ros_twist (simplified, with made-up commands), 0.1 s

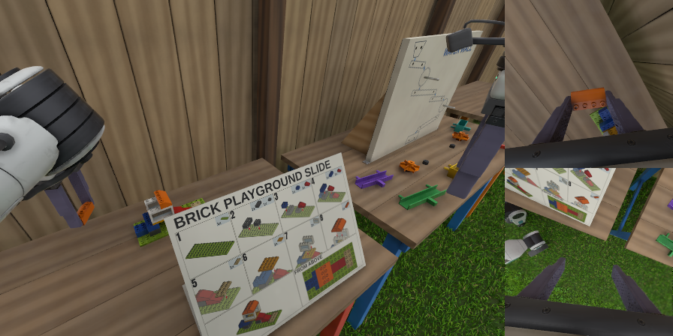R 516 -306 323, 0 0 -100, 80 -60 0, 90. L 533 469 141, -1 0 -100, 96 28 -1, 63. Base. Camera 158 9 552, 83 9 -56, 11 -99 0

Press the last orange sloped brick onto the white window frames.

right_twist: {linear: {x: 0.000, y: 0.000, z: 0.000}, angular: {x: 0.00, y: 0.00, z: 0.00}}
right_gripper: {position: 0.090}
left_twist: {linear: {x: 0.143, y: -0.191, z: 0.021}, angular: {x: -0.03, y: 0.00, z: 0.60}}
left_gripper: {position: 0.053}
cmd_vel: {linear: {x: 0.000, y: 0.000}, angular: {z: 0.00}}
